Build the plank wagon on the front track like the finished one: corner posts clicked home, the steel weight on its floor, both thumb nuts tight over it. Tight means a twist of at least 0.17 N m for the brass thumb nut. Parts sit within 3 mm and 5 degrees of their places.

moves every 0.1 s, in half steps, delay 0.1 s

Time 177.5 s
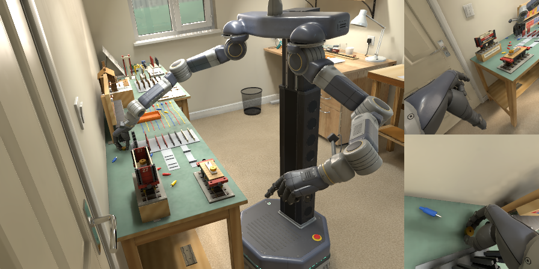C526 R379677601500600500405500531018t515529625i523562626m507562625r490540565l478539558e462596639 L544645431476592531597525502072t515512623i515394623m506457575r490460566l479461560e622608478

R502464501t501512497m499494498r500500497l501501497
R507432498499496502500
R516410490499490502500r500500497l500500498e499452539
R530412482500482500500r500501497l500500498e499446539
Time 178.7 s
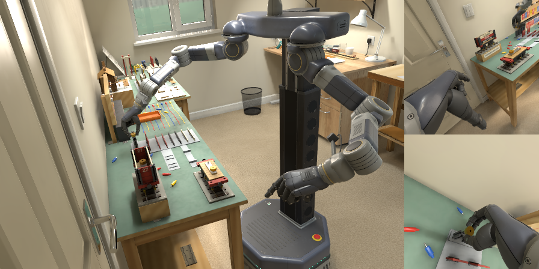C526 R401651584499600500401499483017t515530624i524562626m506561625r490542557l478541552e465581656 L544645431476592531597525502072t515512623i515394623m506457575r490460566l479461560e622608478

R559490457499464498500e501490504
R559490457500464500500e498488499
R561490456500462500500e498488499
R561488456500462500500
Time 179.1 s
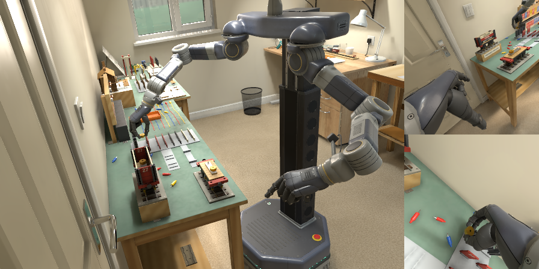C526 R414649575500600500410500456017t515530624i524562626m506561625r490542556l478541551e466579658 L544645431476592531597525502072t515512623i515394623m506457575r490460566l479461560e622608478

R559488457500462500500
R561490456498462499500
R561490458498464499500e493490488
R559490457500464500500
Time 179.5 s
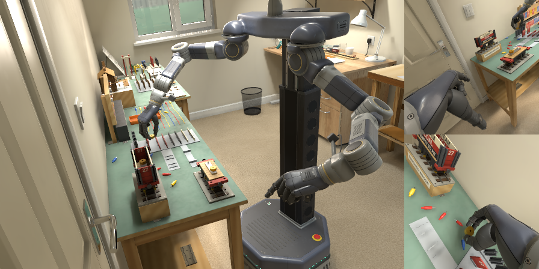C526 R427647564499600500426500432017t515530624i524562626m506561625r490542556l478541551e465578657 L544645431476592531597525502072t515512623i515394623m506457575r490460566l479461560e622608478

R559490457500462500500
R561490456501462498500
R561488458501462498500t500512497r500501499e488492471
R561488458498462499500e488488471
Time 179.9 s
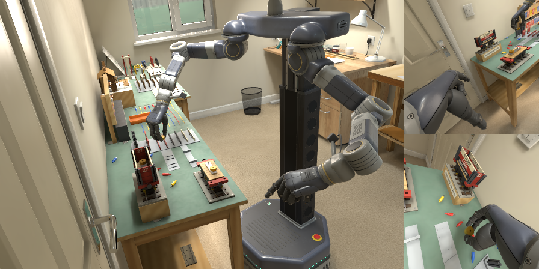C526 R440645554500600500449500414017t515530624i524562626m506561625r490542556l478541551e463576653 L544645431476592531597525502072t515512623i515394623m506457575r490460566l479461560e622608478

R559490457498464499500
R561490458500464500500
R559488457500462500500
R561490458500462500500
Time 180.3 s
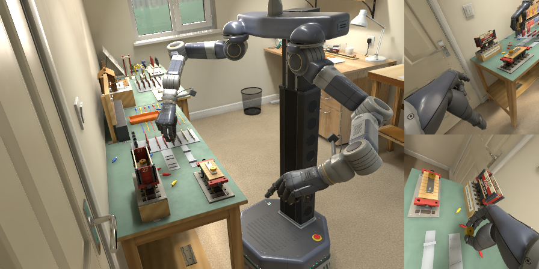C526 R453643544499600500475500403017t514530624i523562626m506561625r490543556l478541551e460574646 L544645431476592531597525502072t515512623i515394623m506457575r490460566l479461560e622608478

R561490458498464499500e489504453
R559490457498464499500
R559488457500462500500
R558490459500464500500
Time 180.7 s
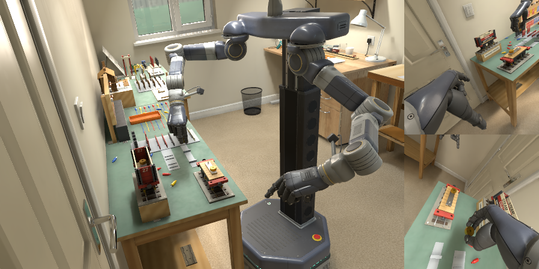C526 R466641534499600500503500400017t514530624i523562626m506561625r490543556l478541551e458576637 L544645431476592531597525502072t515512623i515394623m506457575r490460566l479461560e622608478

R553492462498466499500e496512451
R545502470498472499500
R534516479500480500500
R522528488500488500500
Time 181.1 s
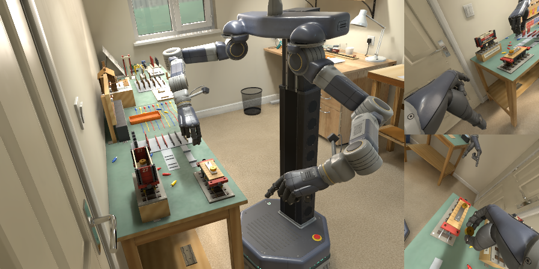C526 R477640525500600499528500404017t514530624i523562626m506561625r490543556l478541551e457578626 L544645431476592531597525502072t515512623i515394623m506457575r490460566l479461560e622608478

R509532497500494500500
R504522501
R501508502
hold
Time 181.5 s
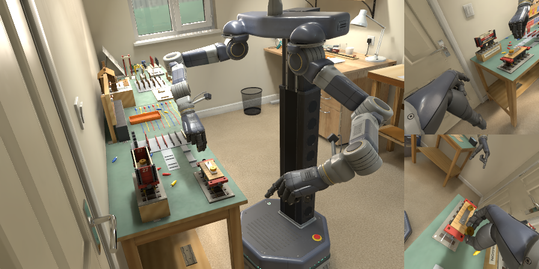C526 R480646523500600500534500406017t514530624i523562626m506561625r490543556l478541551e457583623 L544645431476592531597525502072t515512623i515394623m506457575r490460566l479461560e622608478

hold
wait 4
B500500499
B500502490
B501507473
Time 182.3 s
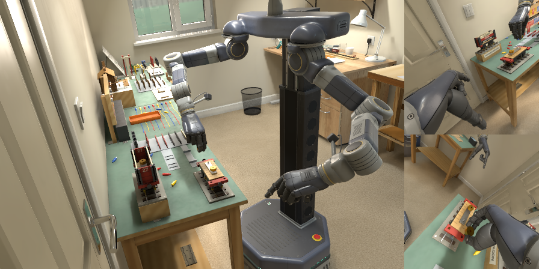C526 R480646523500600500534500406017t514530624i523562626m506561625r490543556l478541551e457583623 L544645431476592531597525501072t515512623i515394623m506457575r490460566l479461560e622608478

B502511455
B503513444
B503514441
B503514445
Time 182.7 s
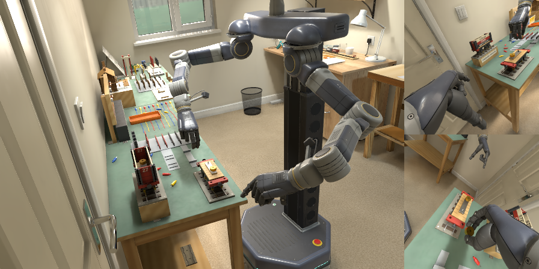C526 R473646533500600500520500402016t514530624i523562626m506561625r490543556l478541551e464583633 L523645433481592534596525488072t515512623i515394623m506457575r490460566l479461560e609608469

B502511457
B501506474
hold
hold
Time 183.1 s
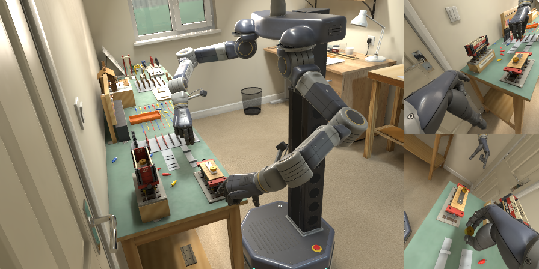C526 R469646541500600500509500400017t514530624i523562626m506561625r490543556l478541551e472583643 L508645436485592536594525477072t515512623i515394623m506457575r490460566l479461560e595608461

hold
hold
hold
hold
